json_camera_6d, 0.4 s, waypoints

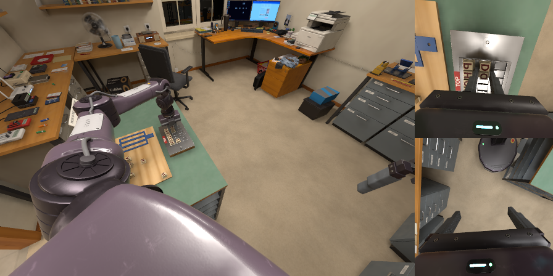R 370 127 259, 0 64 77, -82 -44 37, 110. L -209 -49 839, 0 64 77, 89 -35 29, 26. Base. Head 35 50. Camera 660, 0 -64 -77
{"right": {"position": [0.370, 0.127, 0.259], "rotation": [-0.575, 0.628, -0.525, -0.818, -0.441, 0.369], "gripper": 0.110}, "left": {"position": [-0.209, -0.049, 0.839], "rotation": [-0.461, -0.684, 0.565, 0.888, -0.354, 0.294], "gripper": 0.026}, "base": [0.000, 0.000, 0.000], "head": [0.612, 0.873]}

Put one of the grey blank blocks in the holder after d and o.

{"right": {"position": [0.370, 0.126, 0.259], "rotation": [-0.575, 0.628, -0.524, -0.818, -0.442, 0.369], "gripper": 0.110}, "left": {"position": [-0.210, -0.065, 0.817], "rotation": [-0.460, -0.685, 0.565, 0.888, -0.354, 0.294], "gripper": 0.026}, "base": [0.000, 0.000, 0.000], "head": [0.610, 0.873]}
